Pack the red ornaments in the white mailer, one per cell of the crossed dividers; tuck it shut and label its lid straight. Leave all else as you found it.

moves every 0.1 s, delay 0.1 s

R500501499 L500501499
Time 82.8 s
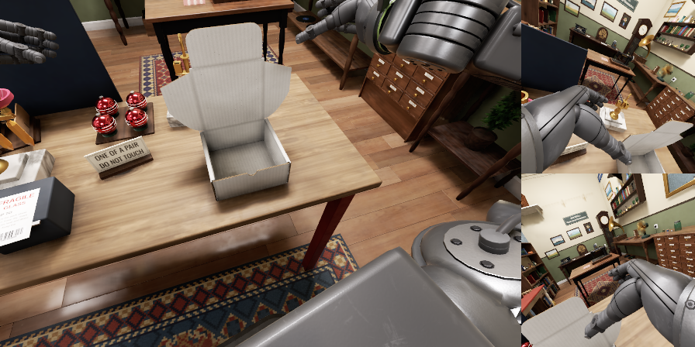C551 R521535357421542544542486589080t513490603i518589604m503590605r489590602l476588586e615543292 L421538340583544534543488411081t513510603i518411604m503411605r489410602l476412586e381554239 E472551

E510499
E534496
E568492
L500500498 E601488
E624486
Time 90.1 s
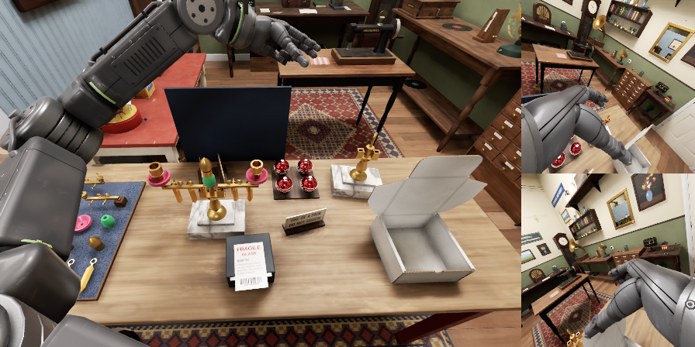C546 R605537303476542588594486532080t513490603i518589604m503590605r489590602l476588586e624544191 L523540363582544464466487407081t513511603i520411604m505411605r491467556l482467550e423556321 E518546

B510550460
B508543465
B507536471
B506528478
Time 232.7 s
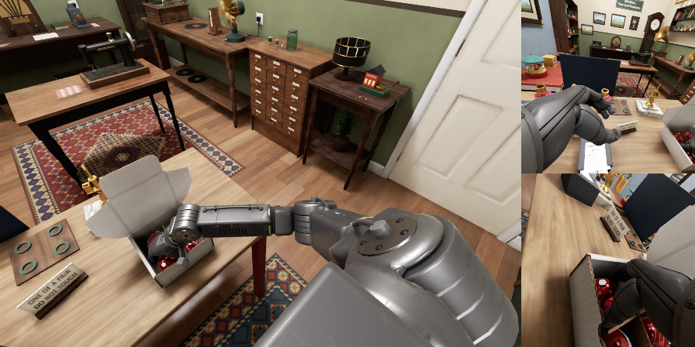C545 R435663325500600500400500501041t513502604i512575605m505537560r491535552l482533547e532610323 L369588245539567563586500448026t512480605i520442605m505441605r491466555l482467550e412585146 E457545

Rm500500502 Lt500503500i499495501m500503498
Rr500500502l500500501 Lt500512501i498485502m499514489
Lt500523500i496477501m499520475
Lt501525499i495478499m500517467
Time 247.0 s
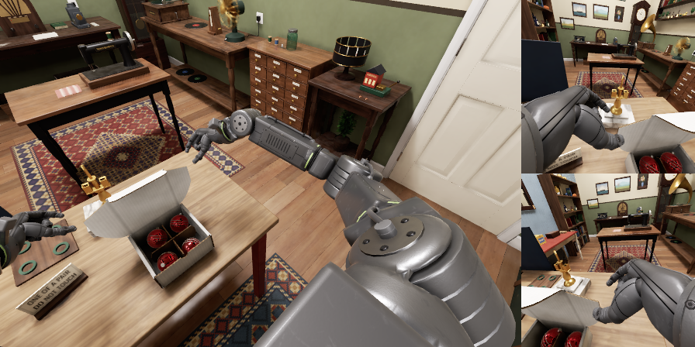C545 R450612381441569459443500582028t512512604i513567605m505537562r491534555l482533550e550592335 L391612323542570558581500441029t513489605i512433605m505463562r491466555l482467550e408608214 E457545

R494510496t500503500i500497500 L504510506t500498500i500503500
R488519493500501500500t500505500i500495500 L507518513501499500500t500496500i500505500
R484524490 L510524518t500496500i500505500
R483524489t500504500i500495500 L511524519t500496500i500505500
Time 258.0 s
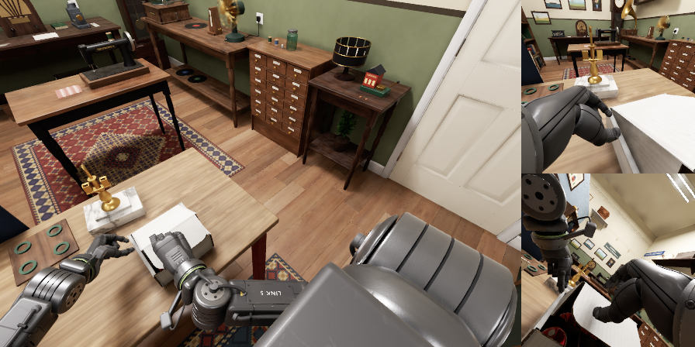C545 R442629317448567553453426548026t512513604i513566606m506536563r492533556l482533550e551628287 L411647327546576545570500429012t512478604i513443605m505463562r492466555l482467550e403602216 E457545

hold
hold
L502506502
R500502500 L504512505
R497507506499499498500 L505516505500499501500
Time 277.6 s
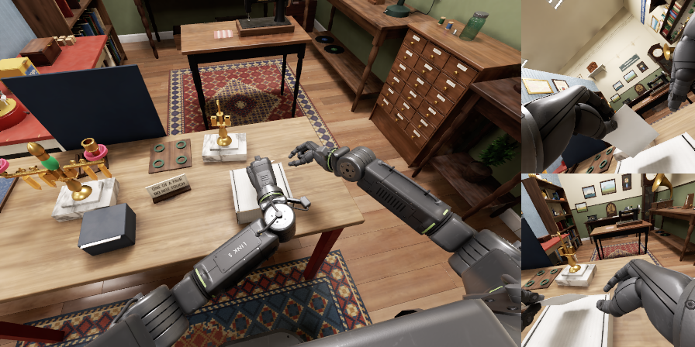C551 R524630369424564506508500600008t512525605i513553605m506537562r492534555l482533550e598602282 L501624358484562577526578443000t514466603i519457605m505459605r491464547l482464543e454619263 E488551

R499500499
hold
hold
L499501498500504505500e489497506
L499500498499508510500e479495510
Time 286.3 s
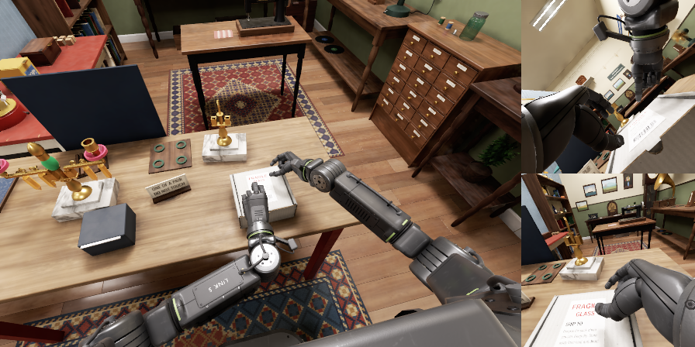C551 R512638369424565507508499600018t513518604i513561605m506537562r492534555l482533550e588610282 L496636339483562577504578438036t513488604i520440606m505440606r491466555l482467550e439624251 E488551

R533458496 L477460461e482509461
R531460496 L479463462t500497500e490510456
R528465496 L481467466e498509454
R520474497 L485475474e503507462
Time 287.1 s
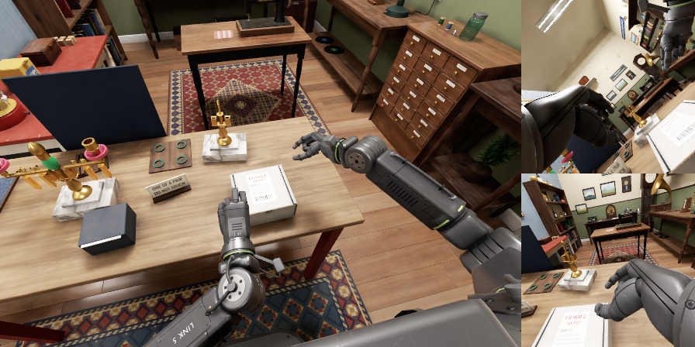C551 R526621368424565506508500600018t513518604i513561605m506537562r492534555l482533550e602599281 L487620324483561577504579438030t513482604i520440606m505440606r491466555l482467550e435628231 E488551

hold
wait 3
L500501498
hold
hold
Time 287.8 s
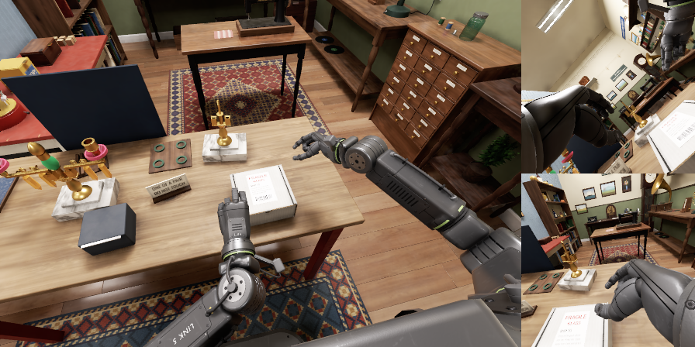C551 R526621368424565506508500600018t513518604i513561605m506537562r492534555l482533550e602599281 L487620323483561577504579438030t513482604i520440606m505440606r491466555l482467550e435628231 E488551

hold
L499501499
hold
hold
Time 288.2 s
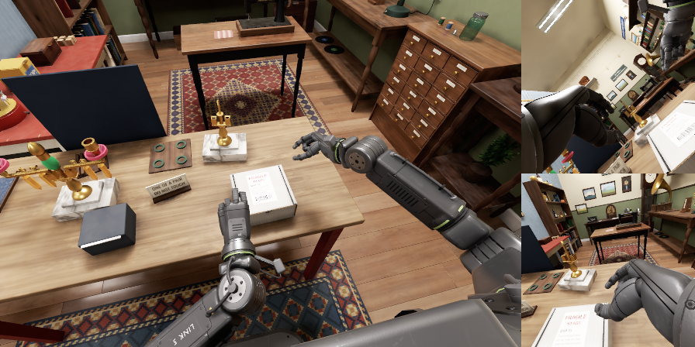C551 R526621368424565506508500600018t513518604i513561605m506537562r492534555l482533550e602599281 L487620323483561577504579438030t513482604i520440606m505440606r491466555l482467550e435628231 E488551

hold
hold
hold
hold
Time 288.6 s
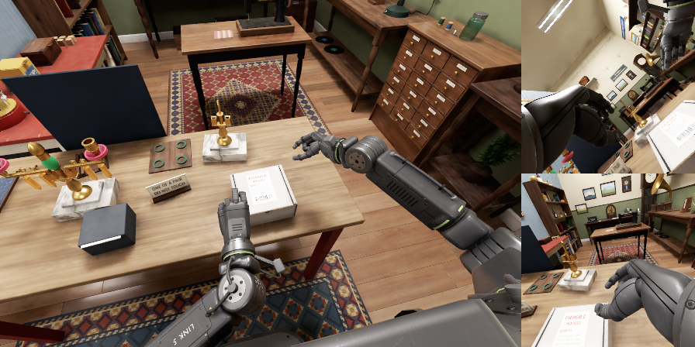C551 R526621368424565506508500600018t513518604i513561605m506537562r492534555l482533550e602599281 L487620324483561577504579438030t513482604i520440606m505440606r491466555l482467550e435628231 E488551

done
